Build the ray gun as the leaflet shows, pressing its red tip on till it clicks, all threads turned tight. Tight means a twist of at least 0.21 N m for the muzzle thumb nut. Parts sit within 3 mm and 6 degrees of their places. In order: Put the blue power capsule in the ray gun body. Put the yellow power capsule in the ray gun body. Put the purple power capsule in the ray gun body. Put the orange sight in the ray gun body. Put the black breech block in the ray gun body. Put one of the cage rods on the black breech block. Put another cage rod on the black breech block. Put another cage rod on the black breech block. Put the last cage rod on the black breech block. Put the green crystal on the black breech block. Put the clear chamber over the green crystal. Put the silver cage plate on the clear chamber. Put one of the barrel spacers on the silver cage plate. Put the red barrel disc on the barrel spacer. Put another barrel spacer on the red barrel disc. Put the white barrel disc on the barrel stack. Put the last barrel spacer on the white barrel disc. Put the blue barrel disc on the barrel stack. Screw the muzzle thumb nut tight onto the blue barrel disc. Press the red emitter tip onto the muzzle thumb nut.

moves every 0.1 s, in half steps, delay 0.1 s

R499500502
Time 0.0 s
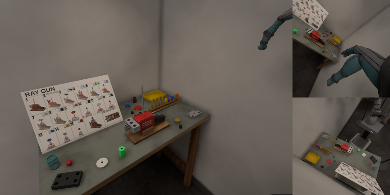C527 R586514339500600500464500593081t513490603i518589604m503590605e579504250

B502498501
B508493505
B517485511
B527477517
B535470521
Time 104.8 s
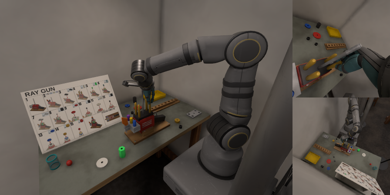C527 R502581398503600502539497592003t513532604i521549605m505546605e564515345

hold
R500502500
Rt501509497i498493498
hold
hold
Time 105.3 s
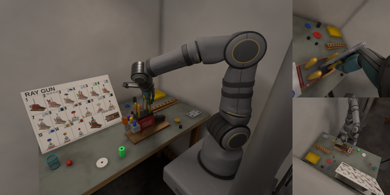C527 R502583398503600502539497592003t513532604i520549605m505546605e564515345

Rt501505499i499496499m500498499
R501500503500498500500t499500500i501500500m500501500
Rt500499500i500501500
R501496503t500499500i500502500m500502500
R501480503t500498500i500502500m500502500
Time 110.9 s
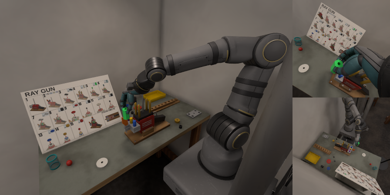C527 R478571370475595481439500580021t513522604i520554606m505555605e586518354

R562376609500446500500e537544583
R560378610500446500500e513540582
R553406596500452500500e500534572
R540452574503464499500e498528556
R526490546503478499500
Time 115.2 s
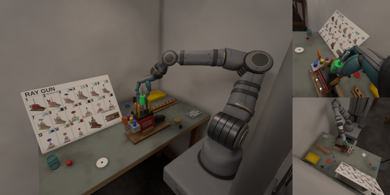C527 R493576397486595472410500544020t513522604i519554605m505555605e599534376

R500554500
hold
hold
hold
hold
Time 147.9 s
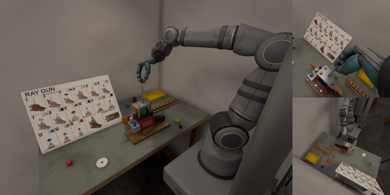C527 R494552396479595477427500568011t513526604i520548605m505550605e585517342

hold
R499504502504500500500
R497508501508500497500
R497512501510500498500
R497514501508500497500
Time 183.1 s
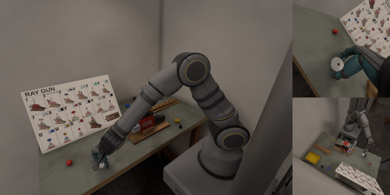C527 R450625346502600503421499562049t513508604i520570605m505568605e530527344

Rt500505500i500495500m500495500
Rt501500500i500495500m500500499
Ri500495500
Ri500494500
R502504501t500503500i500499500m500499500
R502506501t500508500i499497499m500496500
R502508501t500511499i499496499m500495499
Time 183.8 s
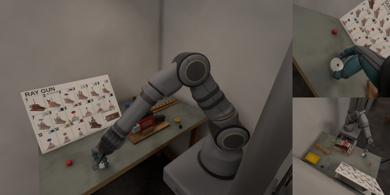C527 R450625347501600503421499562045t513508604i520565606m505566605e530527344

Rm500496499
Ri500496499m500496499
Ri500495500
hold
hold
R502502501
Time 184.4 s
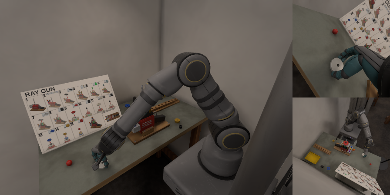C527 R450625347501600503421499562042t512509604i520563605m505564605e530527344

R502494501
R502476501
R503456503
R503430503
R506414507t501508500i499497499m500497500
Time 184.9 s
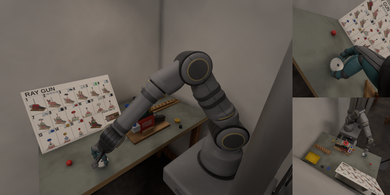C527 R450621347501600503421499562042t512509604i520564606m505564605e531526344

R510394513
R516378520
R528362531m500496499
R538352544500502500500t500509499i500495499m500495499
R552350561t500510499
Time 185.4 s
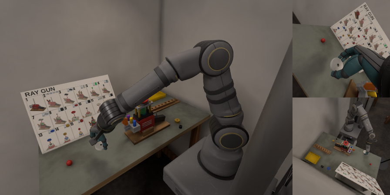C527 R453599350501600503422499562042t513510605i520564605m505564605e543519344

R566356576498504499500
R579368590498504499500
R588380600499506497500
R593392609
R597400615501506498500
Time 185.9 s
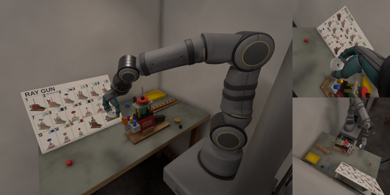C527 R467572366502600502423500564042t513510605i520564605m505564605e564515341

R600404618
R600408618500506500500
R598416613
R589430603499506497500
R567466578
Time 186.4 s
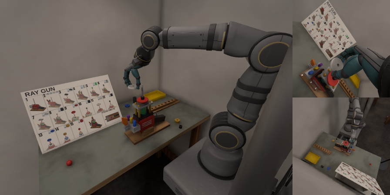C527 R486553389501600502426500567042t513510605i520564605m505564605e575515337

R542498550
R518516523
R507514509
hold
hold
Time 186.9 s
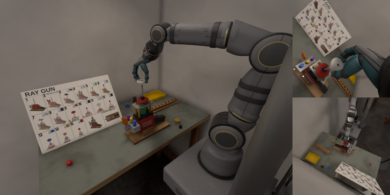C527 R493552397503600502427501568042t513510605i520564605m505564605e577516337

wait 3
R499500502
hold
hold
R499504502502500501500
R500508500504500500500
R498512499506500501500
R498514499507500499500
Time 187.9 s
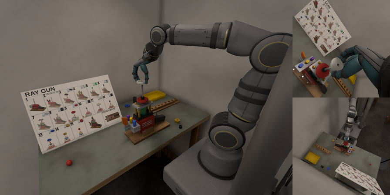C527 R493553397503600503427500568042t513510605i520564605m505564605e577516336

R500516500
R499514502
R501514503
R501514503
R501516503
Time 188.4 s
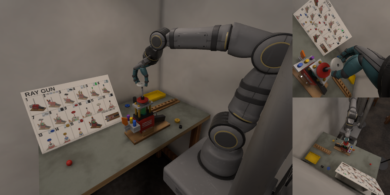C527 R493556396503600506427499568042t513510605i520564605m505564605e578516336

R499516502
R499516502
R499514502
R499514502
R500514500
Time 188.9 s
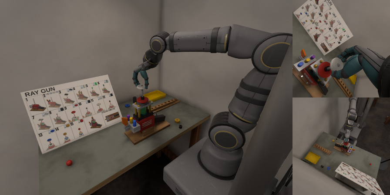C527 R493559397503600506427499568042t513510605i520564605m505564605e578516335

R500516500
R501516503
R501514503
R501514503
R499514502
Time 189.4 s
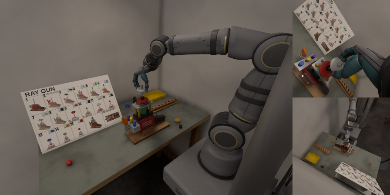C527 R493562396503600506427499568042t513510605i520564605m505564605e578516335

R499516502
R499516502
R499516502
R499516502
R499514502
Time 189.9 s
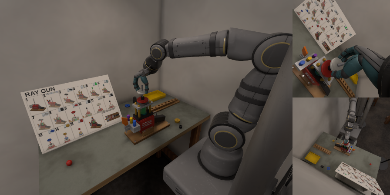C527 R493565396503600506427499568042t512510604i520564605m505564605e578516335

R499514502
R501514503
R501516503t501510499i499496500m500494498
R501516503
R499516502
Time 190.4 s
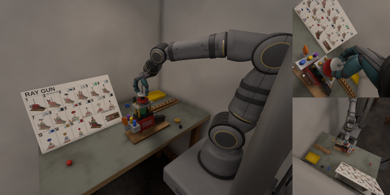C527 R493568397503600506427499568042t513510604i520564605m505564605e578516335

R500514500
R500510500
hold
hold
hold
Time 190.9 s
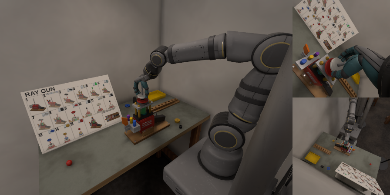C527 R493570396503600506427499568042t513509604i520564605m505564605e578516335

Rt500506500i500498500m500497500
Rt500501500i500499500m500499500
Rt500499500i500501500m500501500
R501498503t500498500i500502500m500502500
R500482504t500498500i500503500m500502500
R503468514500496500500t500497500i500503500m500503500
R513468551500486500500t500496500i500507500m500506500
